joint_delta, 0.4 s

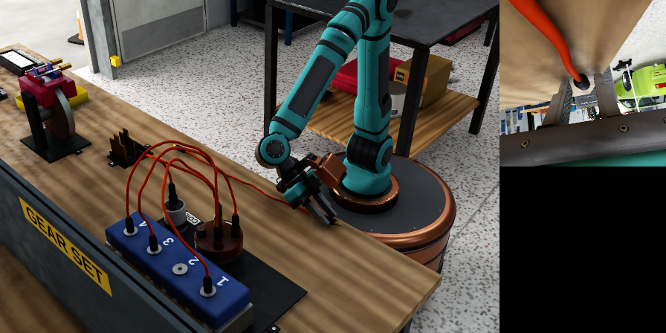R joints -29 7 119 55 71 -122, 484 429 17, -42 66 -62, -84 -54 0, 30. Camera 1065 1336 929, -30 -76 -58, -93 38 -1

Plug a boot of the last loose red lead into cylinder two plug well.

R500500499499501501470
